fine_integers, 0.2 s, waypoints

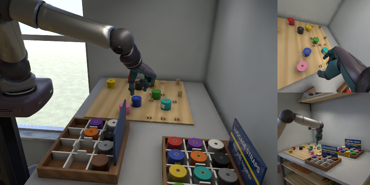R 583 -112 130, -9 10 -99, 76 65 -1, 29, tips 15 16 124, 15 77 126, 6 44 74, -10 41 66, -21 39 59. Base. Camera 576 -857 455, 1 91 -41, 100 0 2
58275,-11233,13015,-12562,-27371,-792,2945,1493,1606,12443,1489,7738,12589,636,4364,7412,-1020,4053,6550,-2134,3935,5920,0,0,0

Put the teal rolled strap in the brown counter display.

64120,-6997,10950,-12998,-28025,-453,2919,1483,1550,12443,1486,7722,12589,637,4367,7426,-1025,4059,6570,-2106,3930,5834,0,4,0
